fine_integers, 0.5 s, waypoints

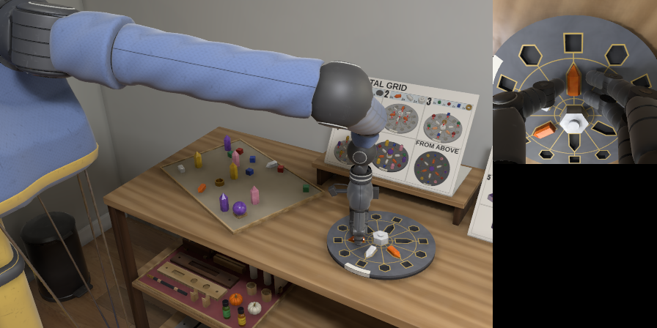R 677 -574 40, -1 0 -100, 84 54 -1, 26, tips 0 -25 176, 15 24 178, -15 23 178. Base. Camera -411 -1238 981, 62 62 -48, 68 -73 -7
67731,-57389,4019,-15091,-27486,57,2619,0,-2505,17632,1517,2404,17817,-1517,2324,17782,0,0,0

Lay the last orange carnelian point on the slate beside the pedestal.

67613,-56610,6790,-15090,-27484,58,3076,0,-2730,17633,1517,2612,17818,-1517,2540,17783,-1,-1,-1
